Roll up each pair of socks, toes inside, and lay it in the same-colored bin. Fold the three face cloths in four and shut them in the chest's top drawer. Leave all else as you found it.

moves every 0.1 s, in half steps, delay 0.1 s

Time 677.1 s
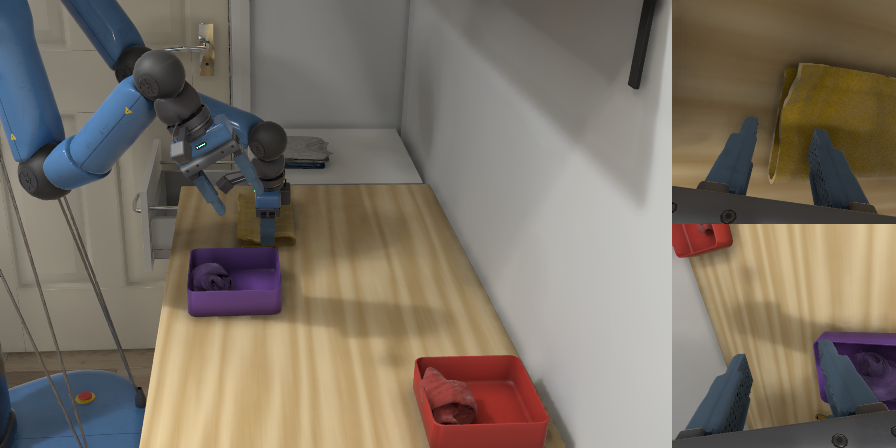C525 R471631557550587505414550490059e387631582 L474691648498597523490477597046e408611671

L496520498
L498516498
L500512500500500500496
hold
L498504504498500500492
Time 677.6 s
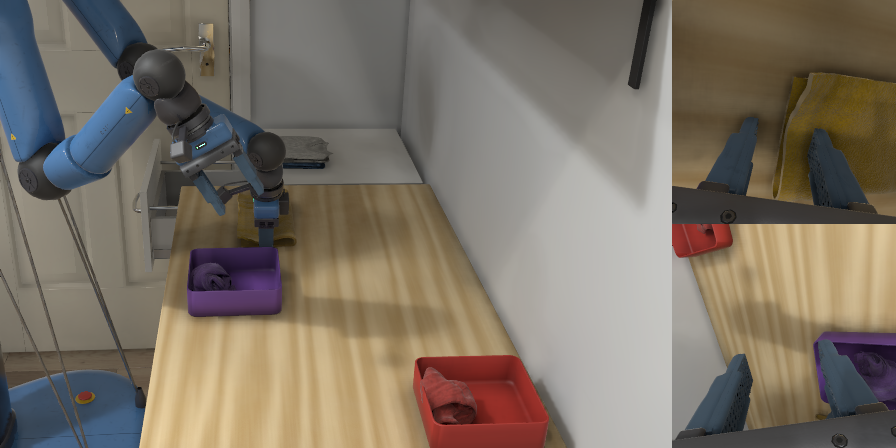C525 R471631557550587505414550490059e387631582 L474696648497597523490477597045e410609669

L497506506
L499506506502500500487
L499504508
L499504508500500500495
L499504510
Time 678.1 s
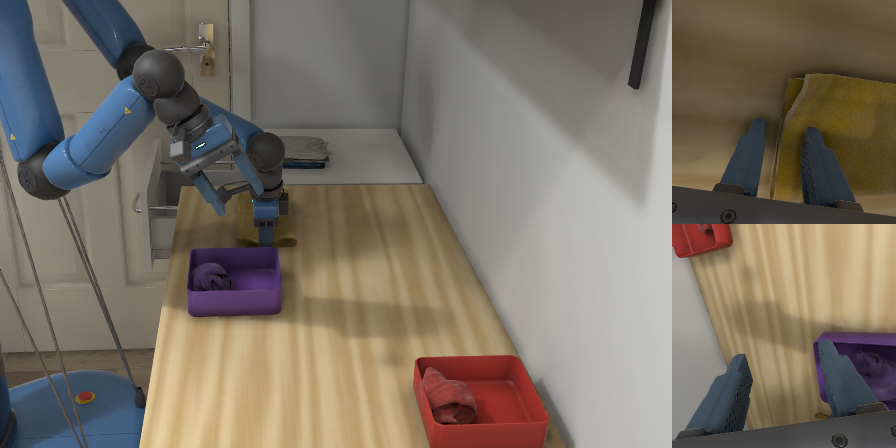C525 R471631557550587505414550491059e387631582 L473696649498597522490477597028e409610671

L499504508500498500495
L499502508
L499502508502500500494
L499500508
L499500506500500500495
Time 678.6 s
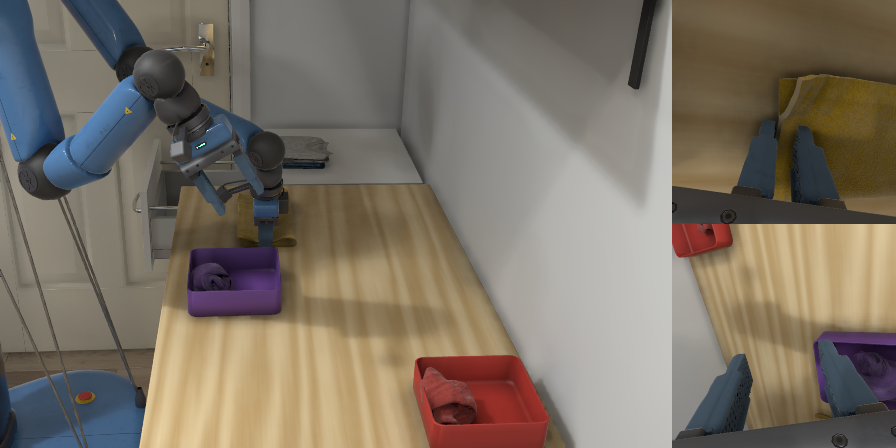C525 R471631558550587505414550490059e387631582 L473697650498597522490477597017e408611671

L499500506
L499500506500500500496
L499500508
L497500508500500500497
L497500506
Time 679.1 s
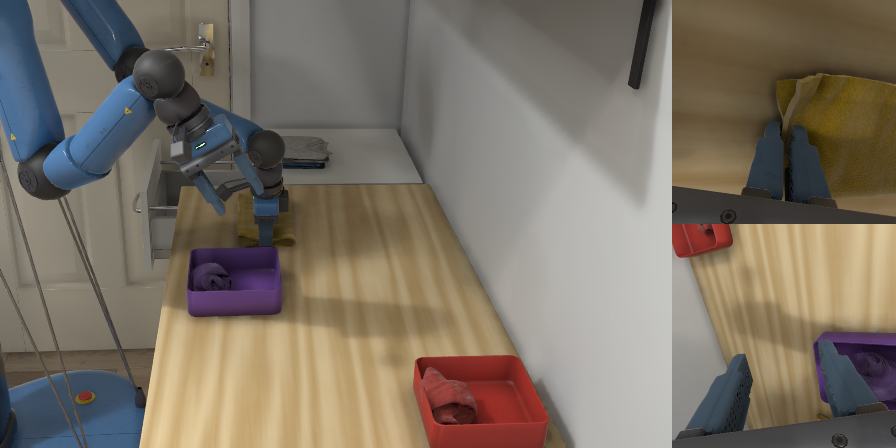C525 R471631557550587505414550490059e387631582 L473696652498597522490477597006e407612673

hold
L498504504
hold
L498502502500500502490
hold
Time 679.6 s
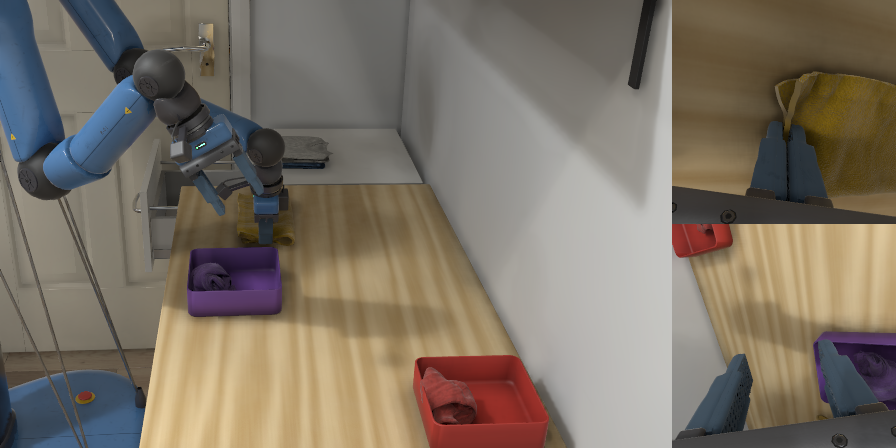C525 R471631557550587505414550490059e387631582 L473696653498597522489478597006e407613673

hold
hold
hold
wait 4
L498494502
L497484506498500500500
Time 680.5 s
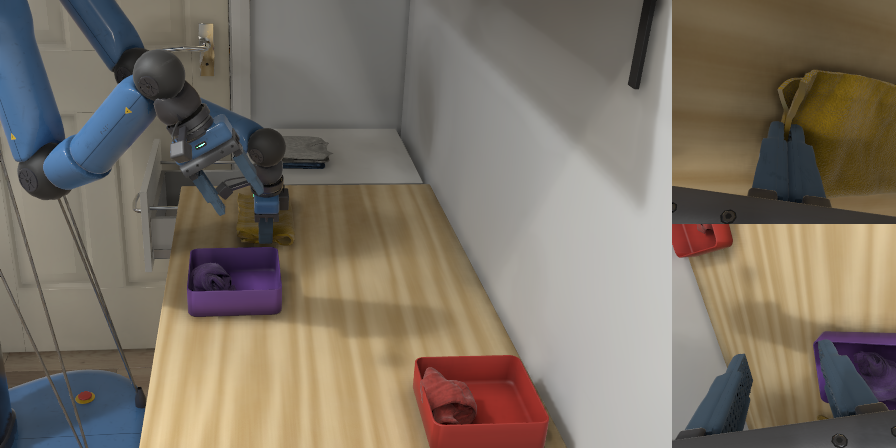C525 R471631557550587505414550490059e387631582 L473695653497597522490478597004e407613674

L497474512496500500500
L496464516496500500500
L498462518494502499500
L498464520492500499500
L497464522492500499500
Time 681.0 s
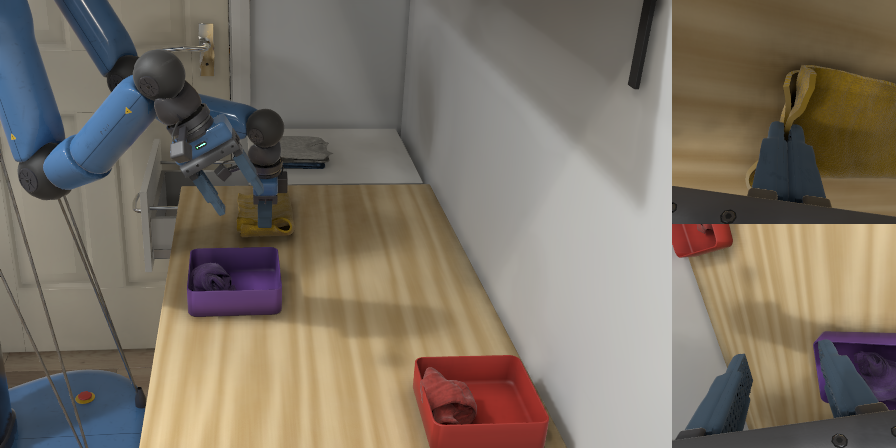C525 R471631557550587505414550490059e387631582 L472686657498599517489483598004e400619679

L497464522492500499500
L497468524490500499500
L497470526488500499500
L497474528488500501500
L496478530488500501500
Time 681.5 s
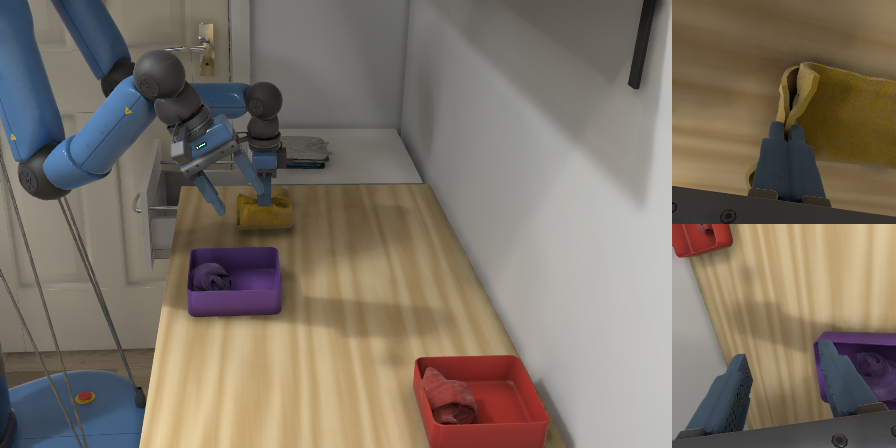C525 R471631557550587505414550490059e387631582 L471677664499600507489493599004e396623685

L498480532486500498500
L498480534484500498500
L496484536484500498500
L495486538484500498500
L495492538484500498500
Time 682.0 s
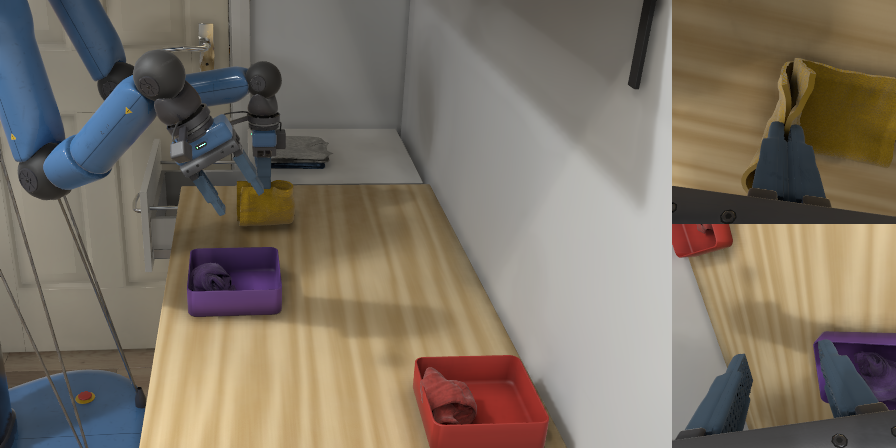C525 R471631557550587505414550490059e387631582 L470673674501600492489508599004e392625692

L496496536484500498500
L496502536486500500500
L495504538486500500500
L495506538484500498500
L495510538484500498500
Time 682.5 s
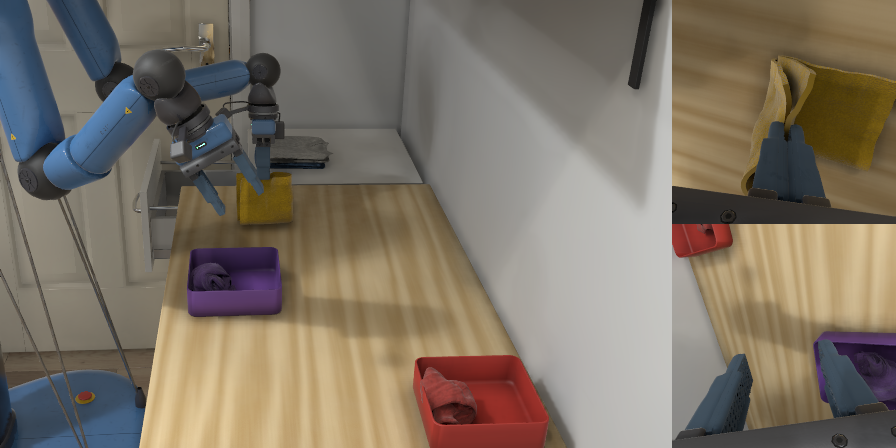C525 R471631557550587505414550490059e387631582 L469673683502598479490521597004e390627697

L496512536486500498500
L496514534486500498500
L496518532486500498500
L498520532486500498500
L498524530486500498500
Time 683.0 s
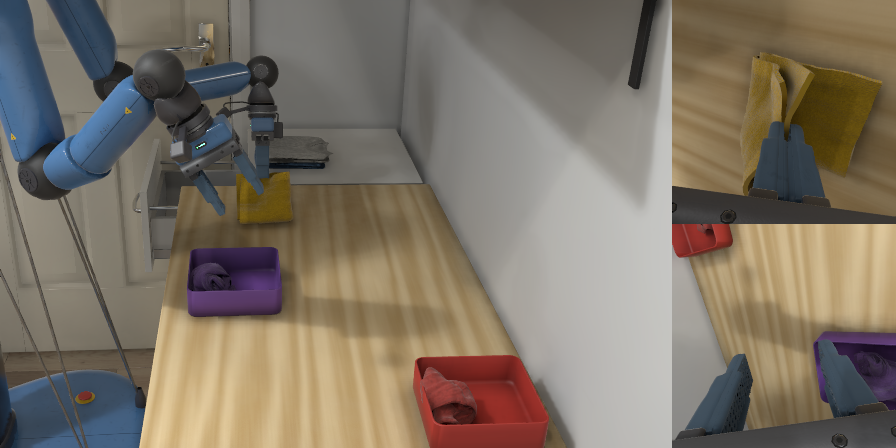C525 R471631557550587505414550490059e387631582 L468678694503593464490536593004e387628704

L497526528488500499500
L497528526488500499500
L497530526490500499500
L497532524490500499500
L498532520490500499500
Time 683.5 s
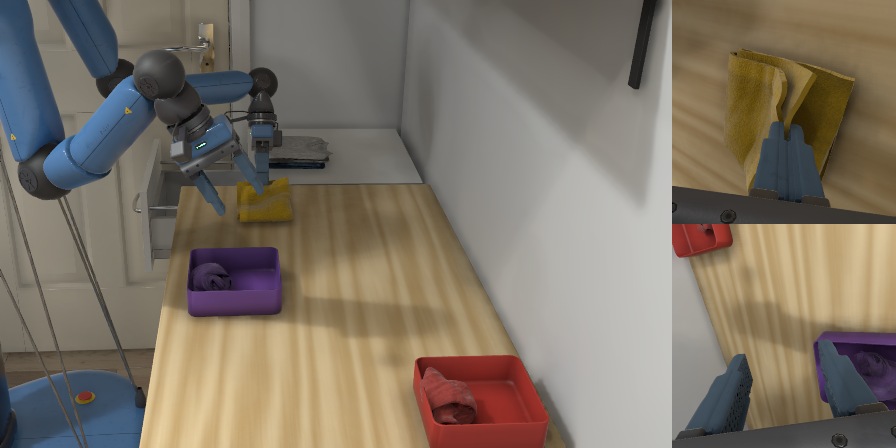C525 R471631557550587505414550490059e387631582 L468686701504589454491546588003e388627708

L498526514492500499500
L499518510
L499510506498500500500
hold
hold
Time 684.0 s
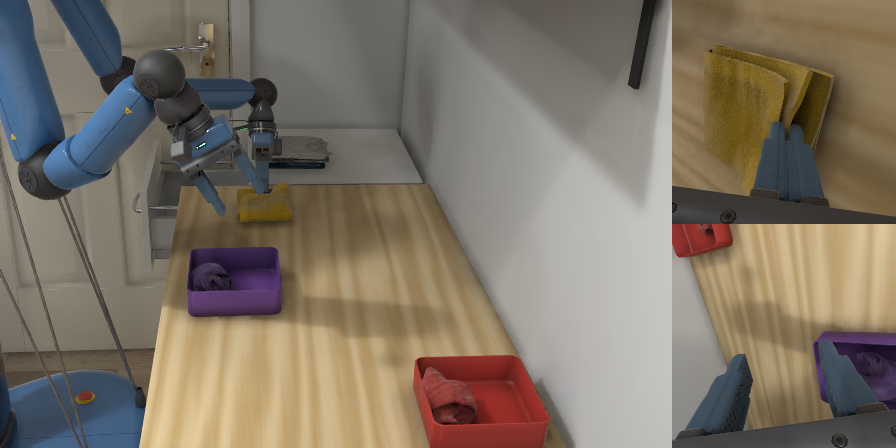C525 R471631557550587505414550490059e387631582 L467691704505587451491550586003e389626710

hold
L498500504498500500500
L497502510496500500500
L497504512494500499500
L497504510
L497502506498500500500
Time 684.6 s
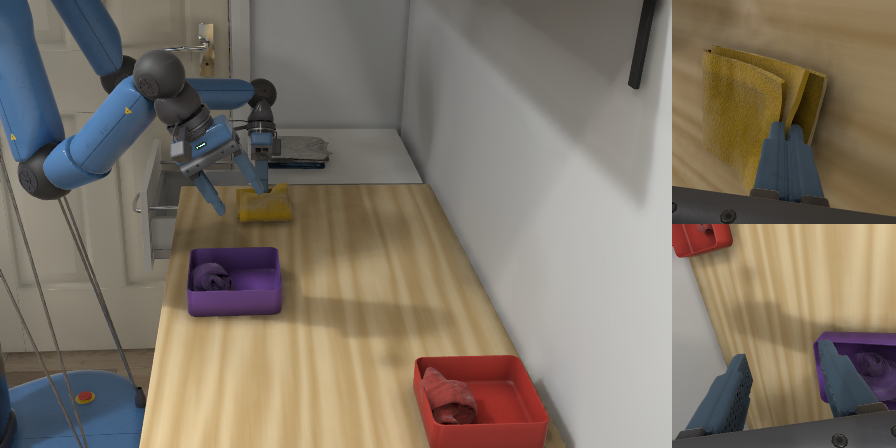C525 R471631557550587505414550490059e387631582 L467691705505586448491552585003e389626711

hold
hold
hold
L501496494498500500515
L501494490
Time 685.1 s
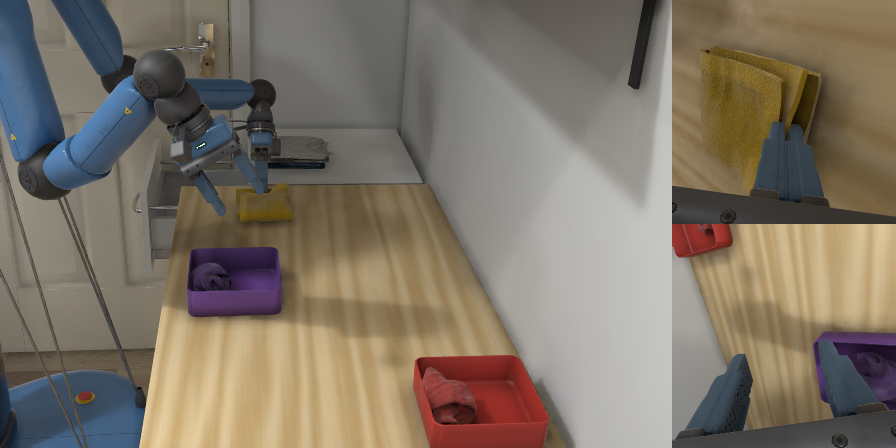C525 R471631557550587505414550490059e387631582 L467691706505585448491552585003e389626711

L499496492
L498498498500500500516
L499496506
L501492512
L500486516
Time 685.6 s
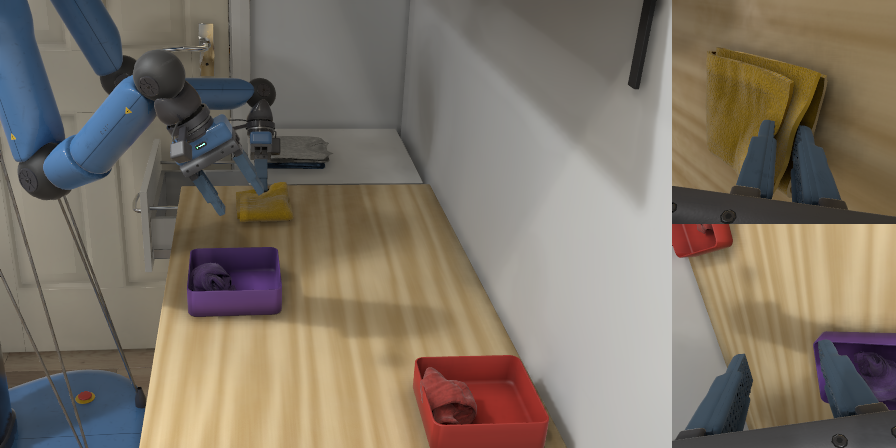C525 R471631557550587505414550490059e387631582 L467690706505585447491553584019e389626711

L498482520500500500506
L497478524
L497474522500500500505
L498478516502500500500
L497486510504500500508
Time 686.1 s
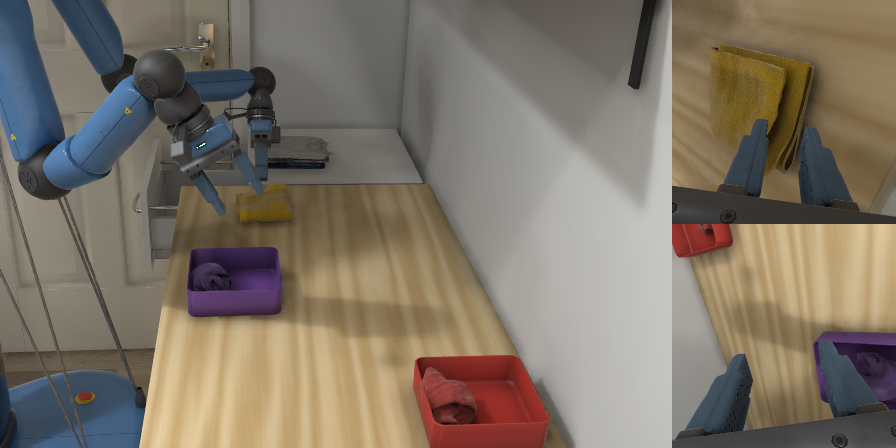C525 R471631557550587505414550490059e387631582 L466684711505585448491552585030e389626713

L497494506508500501500
L496500503512500501507
L496502501514500502500
L494502499514500502508
L492502497514500502500
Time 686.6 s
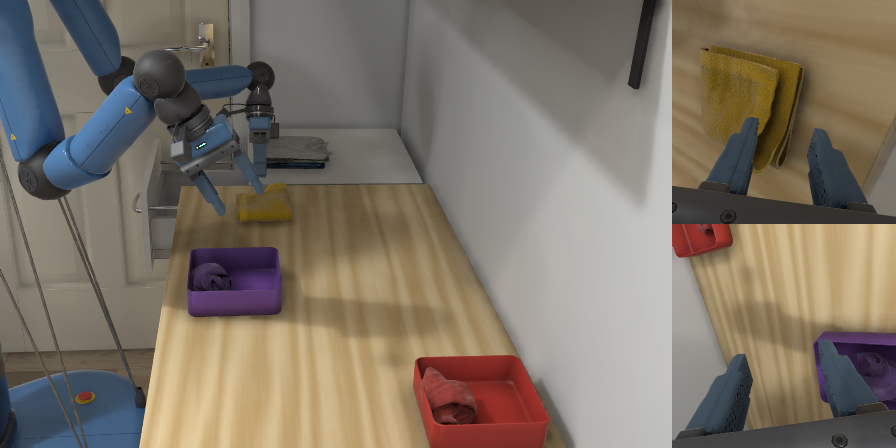C525 R471631557550587505414550490059e387631582 L465684712504590457491543590053e387627711

L490504497514500502503
L493504495512500501500
L495502495508500501500
L496502498504500500500
hold
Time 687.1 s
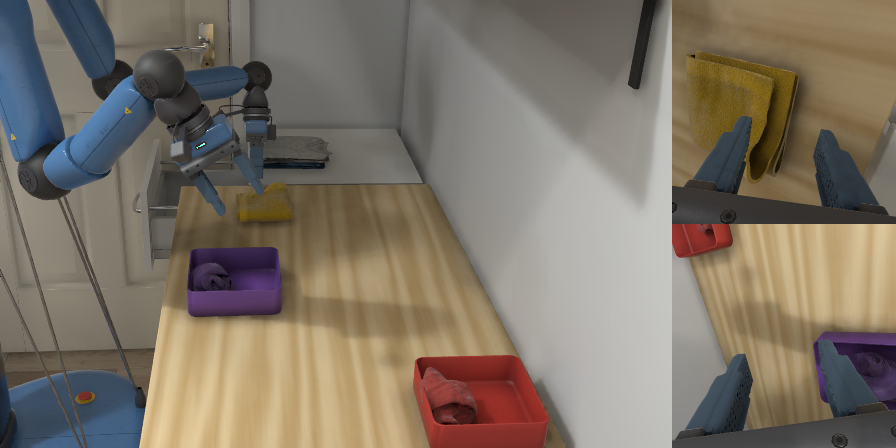C525 R471631557550587505414550490059e387631582 L463685711503594466490534593056e385628708

hold
hold
L501502494
L501506490
L500510486
L500514484
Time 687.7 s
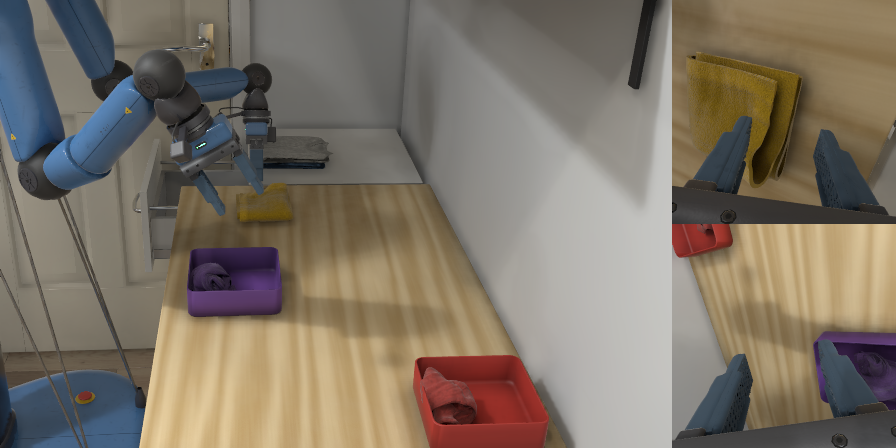C525 R471631557550587505414550490059e387631582 L464686709503594466490534593056e385628708

L500516486
L499516490
L500518496
L500520500
L500518500
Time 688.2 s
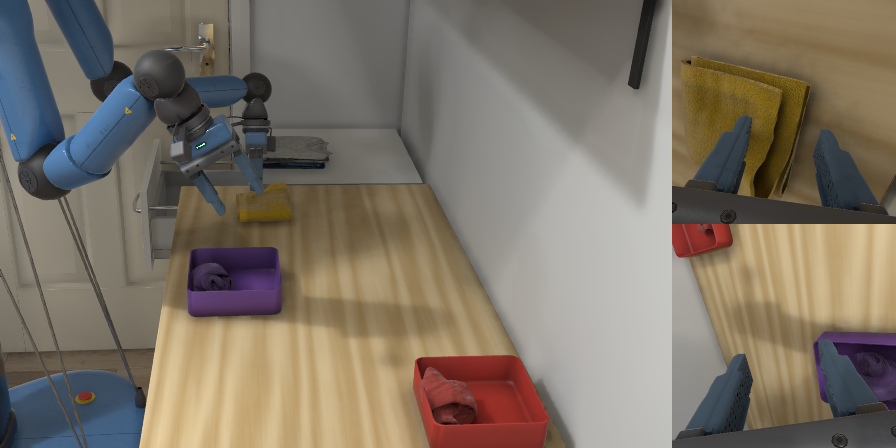C525 R471631557550587505414550490059e387631582 L464691707503594466490534593056e384628707

L500518500
L500516500
L500512500500500500496
L500508500
L500506498500500500491
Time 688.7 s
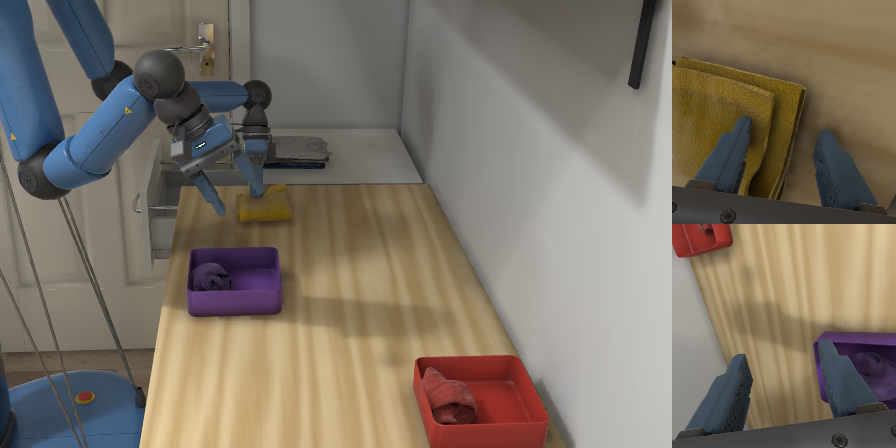C525 R471631557550587505414550490059e387631582 L463694707503594466490534593055e385628707

R502500500 L500506496500500500500
L501508494500500500487
L501506494
L501504494498500500495
L501506492
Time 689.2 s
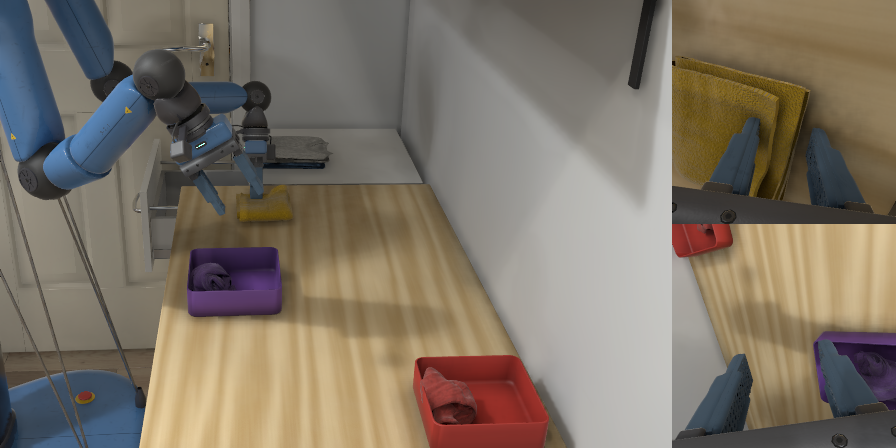C525 R471631557550587505414550490059e387631582 L463695706503594466490534594037e385628707

L501504492500500500496
L501504492
L501502492498500500493
L501500492
L501500494500500500496
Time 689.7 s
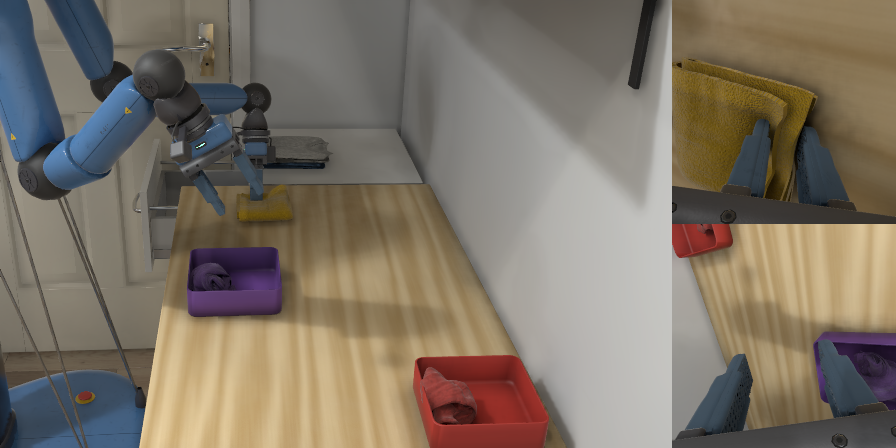C525 R471631557550587505414550490059e387631582 L464695704504594466490534593026e385628706

L501500494
L500498496500500500495
L500498496
L500500496500500500494
L501500494
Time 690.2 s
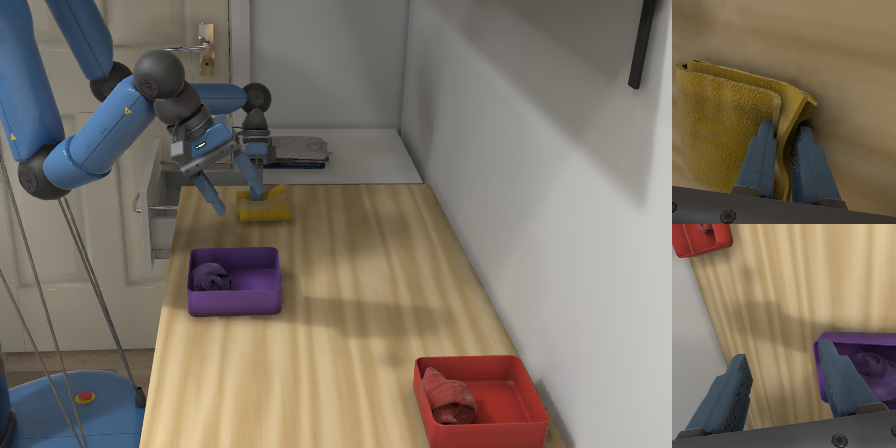C525 R471631557550587505414550490059e387631582 L464695703504594466490534593016e385628706

L501498494500500500493
L500498496
L500498496
L500498496500500500493
L500500498
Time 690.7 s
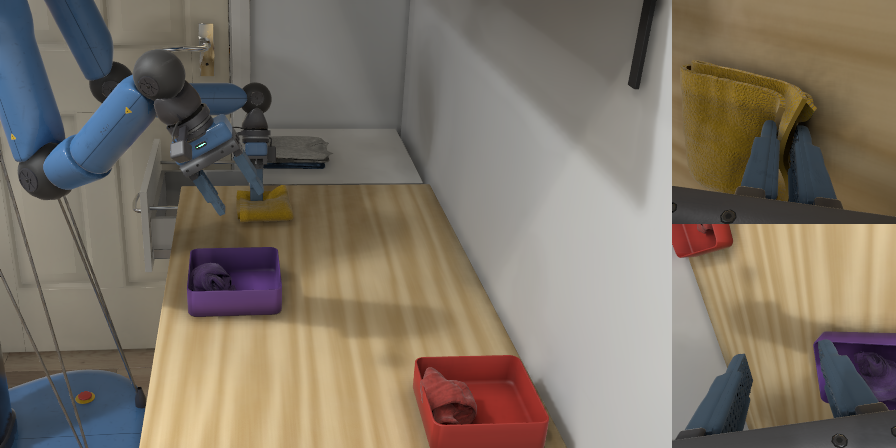C525 R471631557550587505414550490059e387631582 L464695702504594466490534593014e384629705

hold
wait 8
L500492500
L498482498502500500500
L499472494504500500500
L501464492504500500500
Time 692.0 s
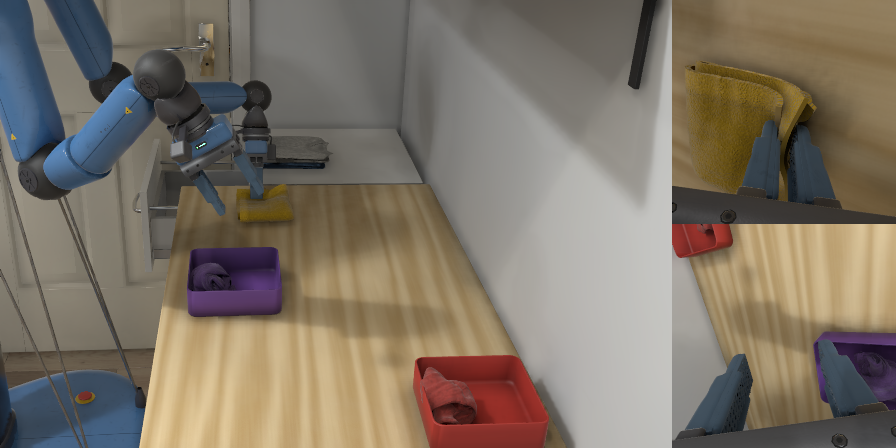C525 R471631557550587505414550490059e387631582 L464692701504594467490533594013e384629705

L501462492506500501500
L501464490508502501500
L502464486508500501500
L502464484508500501500
L500466484508500501500
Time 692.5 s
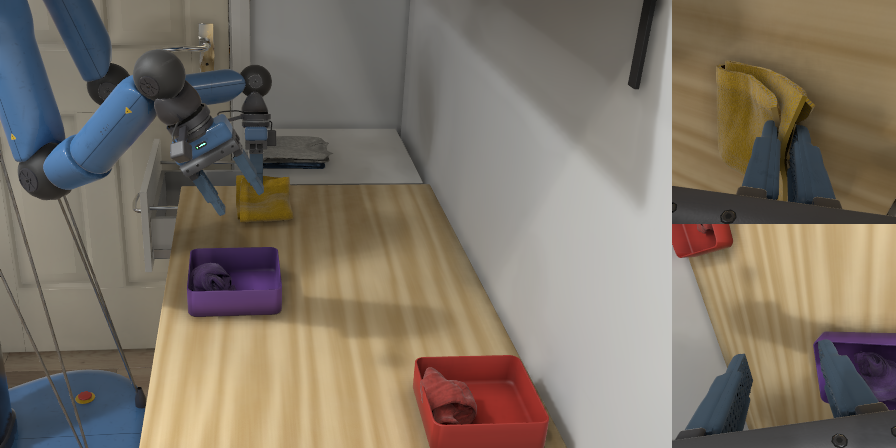C525 R471631557550587505414550490059e387631582 L464683699503596473490527596013e383629703

L502464484508500501500
L501464490508500501500
L501464494508500501500
L499462496508500501500
L498460498510500501494
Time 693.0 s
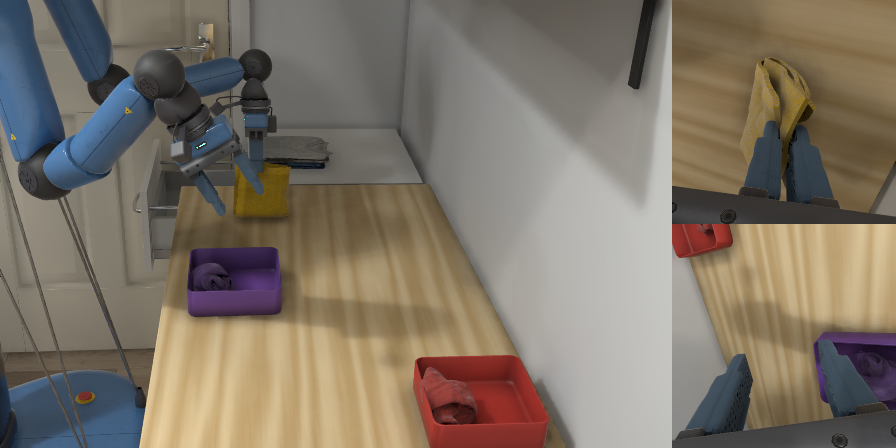C525 R471631557550587505414550490059e387631582 L465672695502598482490518598012e385629701

L498460498510500501494
L496462498508500503494
L496470500506500503495
L498478502504500500500
L498488502
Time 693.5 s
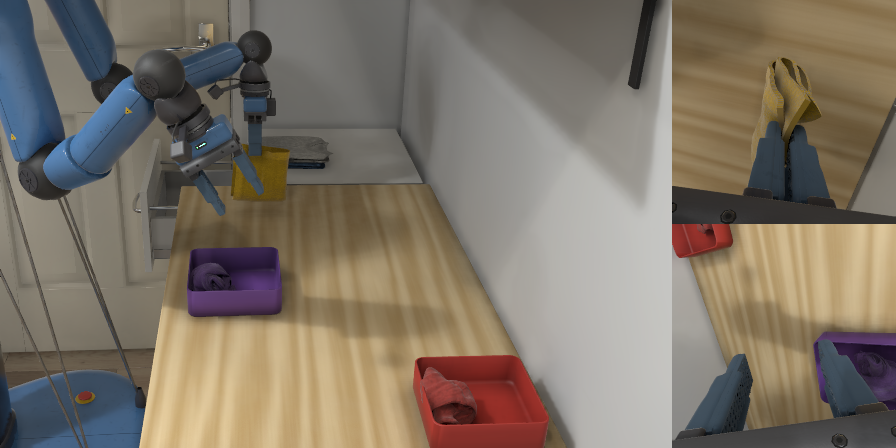C525 R471631557550587505414550490059e387631582 L464662695501599489489511599008e387628700

hold
hold
hold
hold
hold
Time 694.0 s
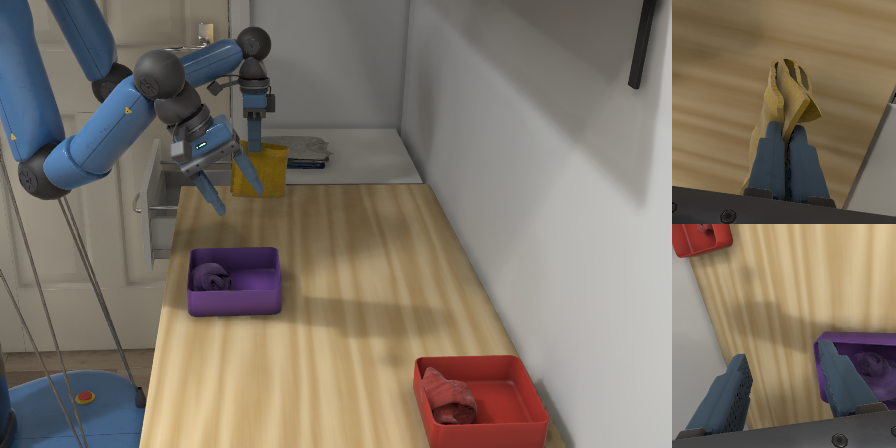C525 R471631557550587505414550490059e387631582 L464661695501599490489511599008e387628700

hold
hold
hold
hold
hold
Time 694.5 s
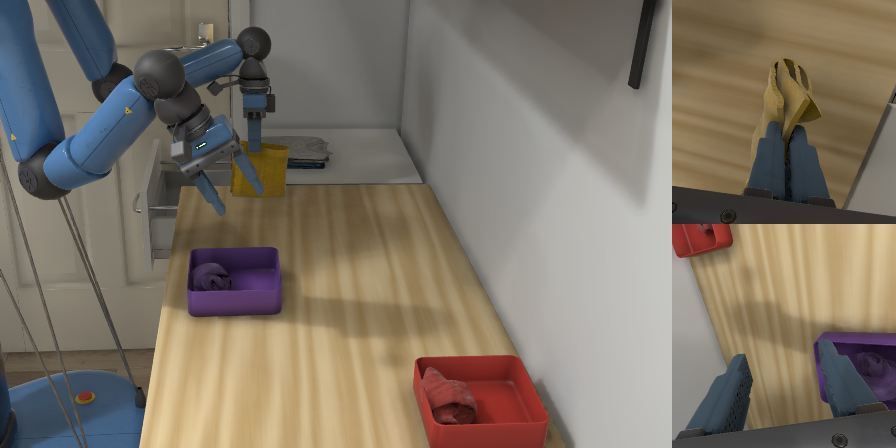C525 R471631557550587505414550490059e387631582 L464661695501599490489511599008e387628700

hold
hold
hold
hold
hold
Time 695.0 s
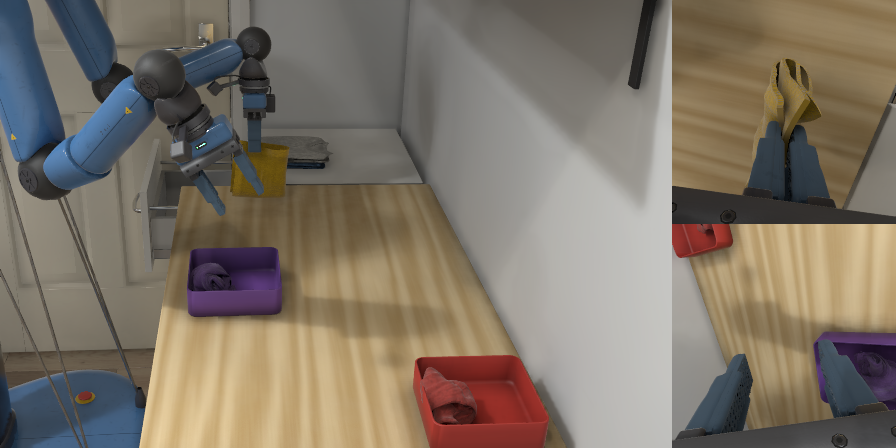C525 R471631557550587505414550490059e387631582 L464661695501599490489511599008e387628700

hold
hold
hold
L493500509502500498500
L483502522504500497500
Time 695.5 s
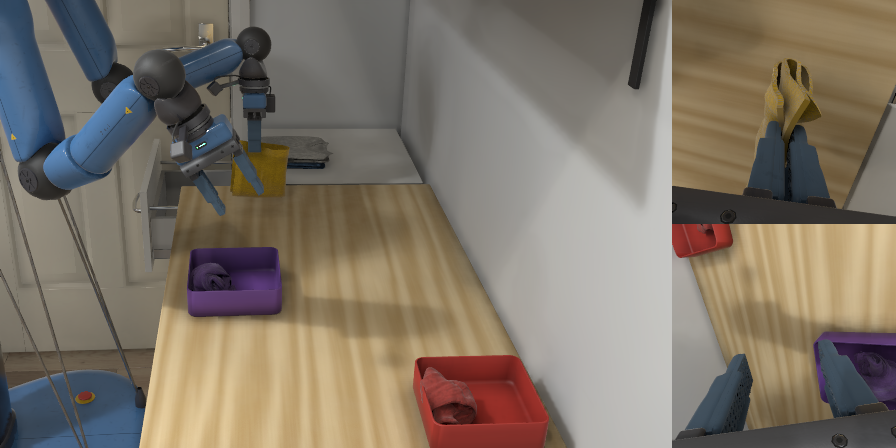C525 R471631557550587505414550490059e387631582 L464661695501599490489511599008e387628700

L474506535504500497500
L468506544507500495500
L466506548509500493500
L464506548509500493500
L464508546507500495500
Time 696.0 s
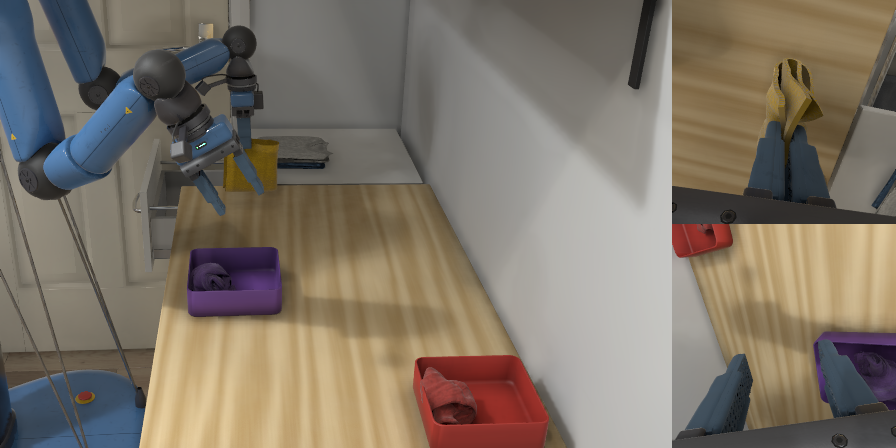C525 R471631557550587505414550490059e387631582 L456663706506600495490505599008e376631702

L466508548507498495500
L468506548509498493500
L466506548509500495500
L464508548506500499500
L462508548
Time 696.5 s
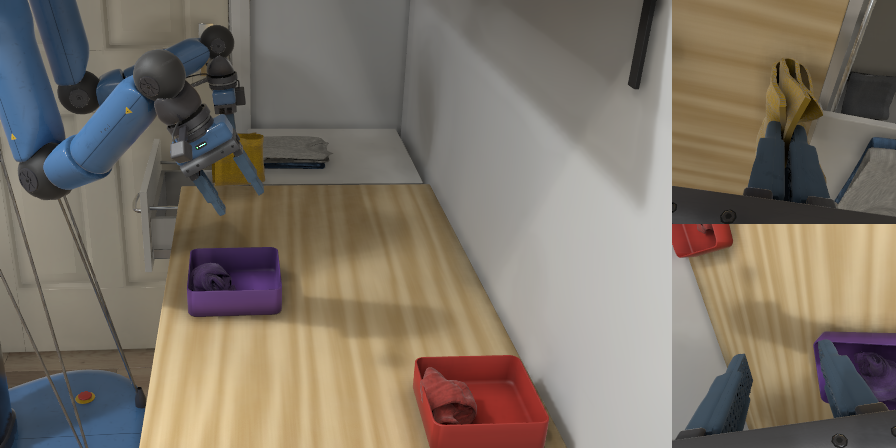C525 R471631557550587505414550490059e387631582 L446665719512599501490500599008e365633702

L462506548504500500500
L462506548506500501500
L462506548
L462506548504500502500
L464506548506500503500
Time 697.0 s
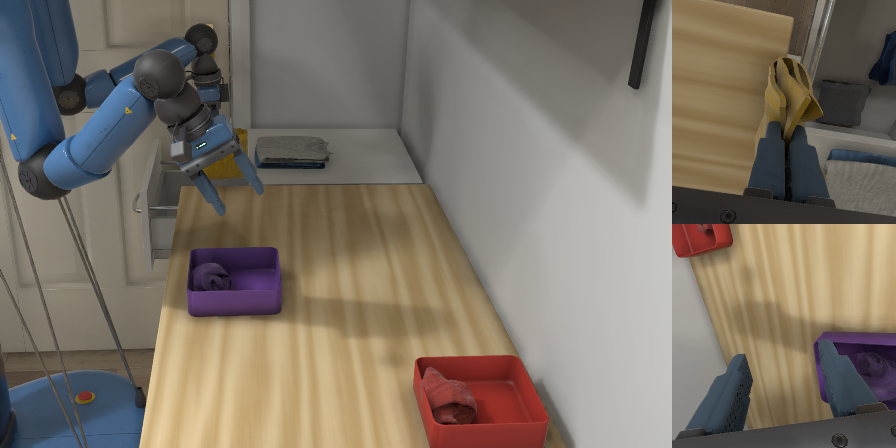C525 R471631557550587505414550490059e387631582 L435667733511599503490498599008e359634701

L468508548
L472512547502500502500
L474514545500500504500
L476520545497500506500
L478526544495498509500
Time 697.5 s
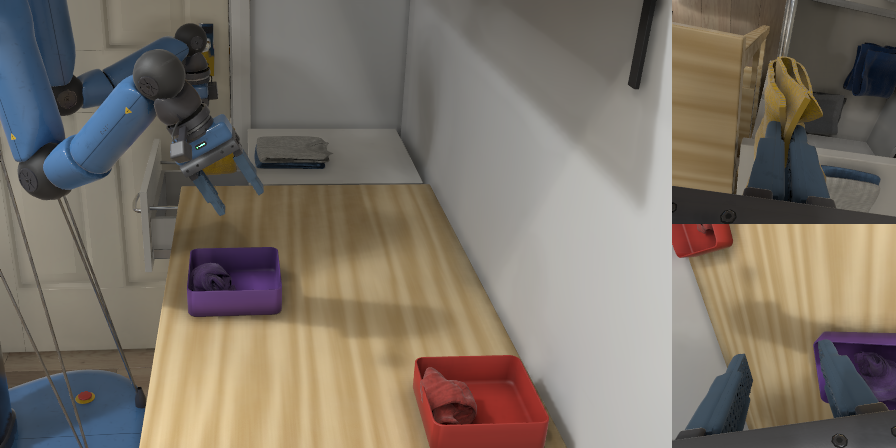C525 R471631557550587505414550490059e387631582 L428670745509599504490497599008e358634701

L480532544495498509500
L485534542493500509500
L488530533495500507500
L491522523498500504500
L495512511498500502500
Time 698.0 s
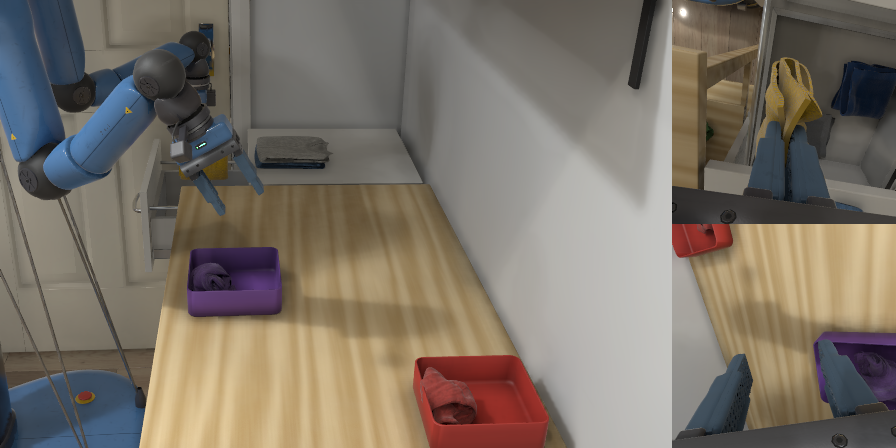C525 R471631557550587505414550490059e387631582 L423679756501600497490503599008e363633706

hold
L500498500
hold
hold
hold
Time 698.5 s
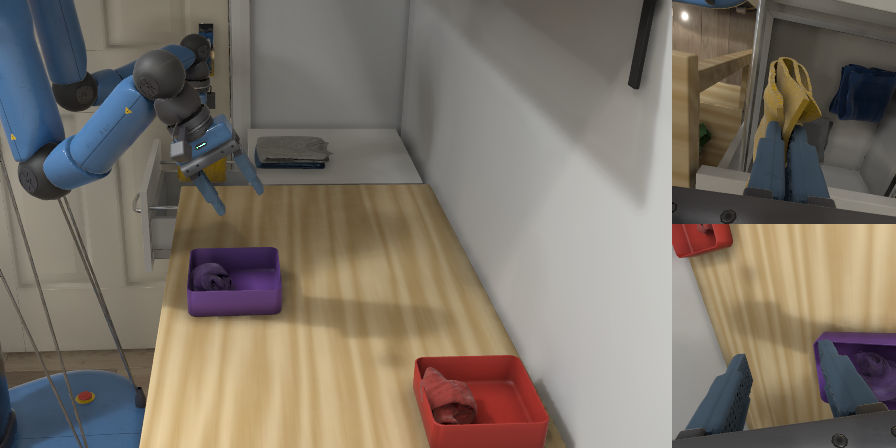C525 R471631557550587505414550490059e387631582 L422680757500600497489503599008e363633707

hold
hold
hold
R500502500 L500502500
R500512500e498512500 L500512500e500512500
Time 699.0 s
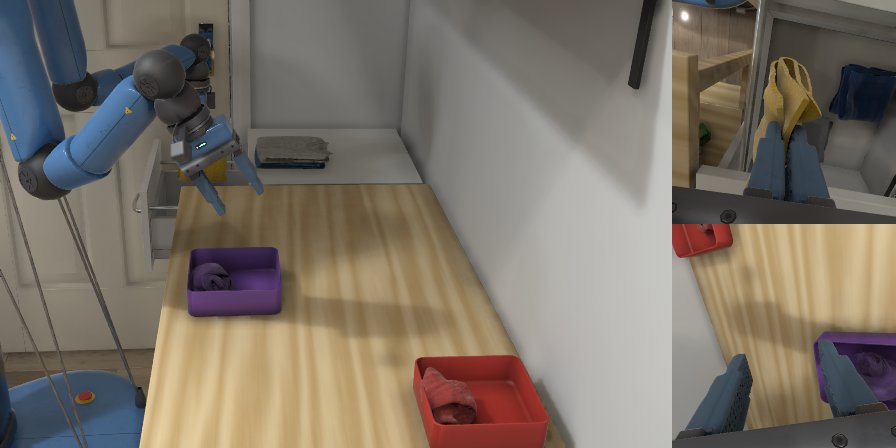C525 R471631557550587505414550490059e387631582 L422680757500600497489503599008e363633707

R500526500e500526500 L500524500e500526500
R500536500e498538500 L500536500e500538500
R500546500e496542501 L500546500e500540500
R500550500e494542503 L500550500e500540500
R500542500e496540501 L500542500e500540500
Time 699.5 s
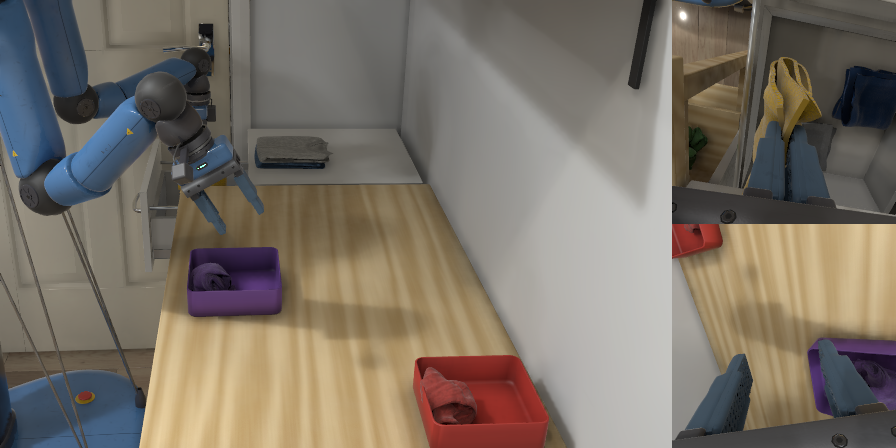C525 R471641557550587505414550490059e386639583 L422690757500600496489504599008e363640707

R500538500e500540500 L500538500e500540500
R500538500e500540500 L500538500e500540500
R500538500e498540500 L500538500e500540500
R500538500e498540500 L500538500e500540500
R498538500e500540500 L500538500e500540500
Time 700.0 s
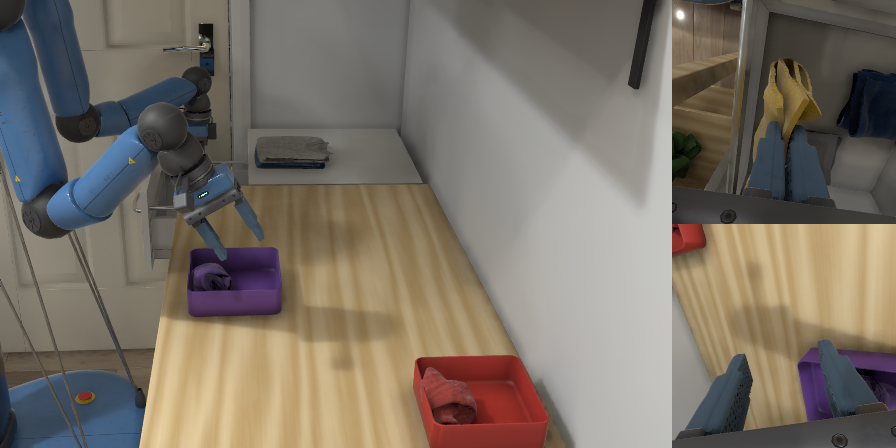C525 R471652557550587505414550490059e386650583 L422701757500600497489504599008e363651707

R498540500e498540500 L500538500e500540500
R500540500e500540500 L500538500e500540500
R500538500e500540500 L500538500e500540500
R500536500e500540500 L500538500e500540500
R500532500e504538499 L498532500e500540500
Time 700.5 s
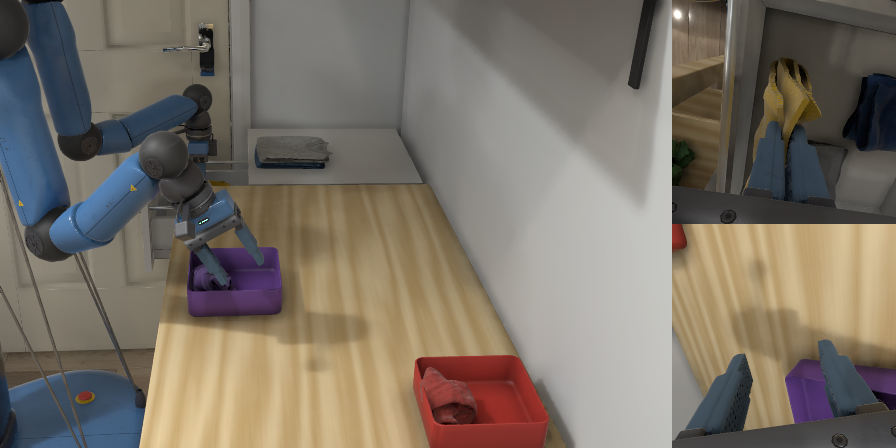C525 R471665557550587505414550490059e386663583 L423713757500600497489504599008e363665707

R500522500e509534495 L498520500e502536500
L500508500
hold
hold
hold
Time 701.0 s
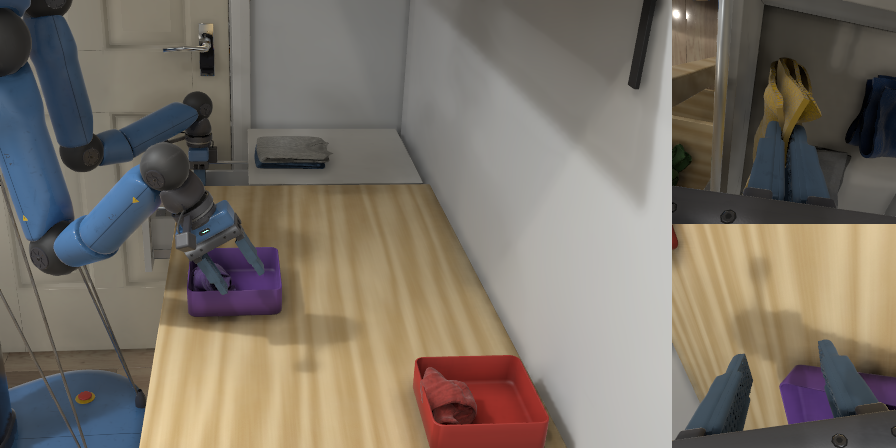C525 R471667557550587505414550490059e387667582 L423716757500600497489503599008e363669707

hold
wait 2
L498506500498500500500
L498512498494500499500
L498518498490500499500
L498522498486500498500
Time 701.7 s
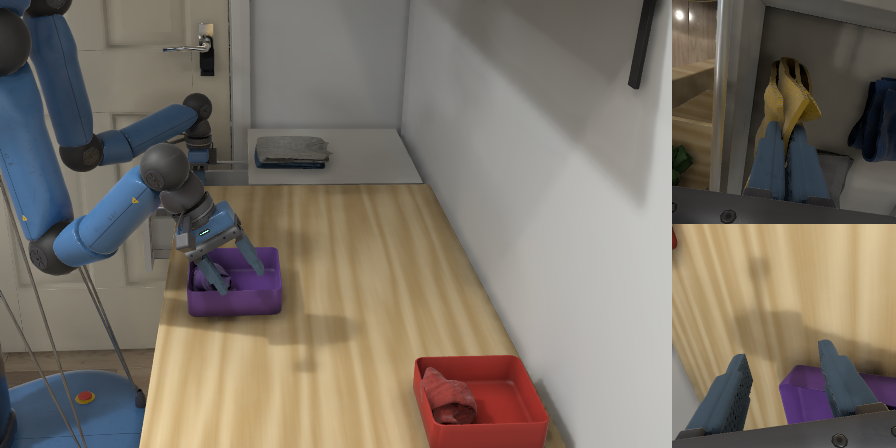C525 R471667557550587505414550490059e387667582 L422718757501600493490507599008e364669708

L498526498486500498500
L498526498486500498500
L498524502486500498500
L499524506486500498500
L499524510488500499500
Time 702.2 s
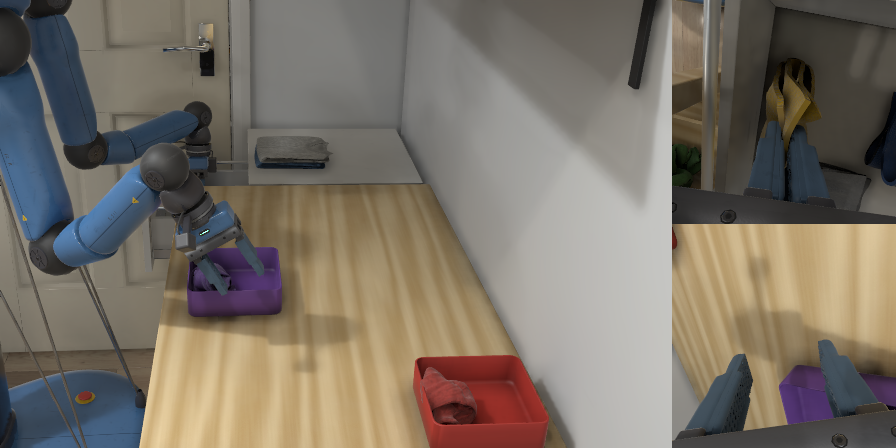C525 R471667557550587505414550490059e387667582 L422725757502598481490519598008e366669711

L498524514488500499500
L498522516488500499500
L498520516490500499500
L498520518492500501500
L498520518492500499500
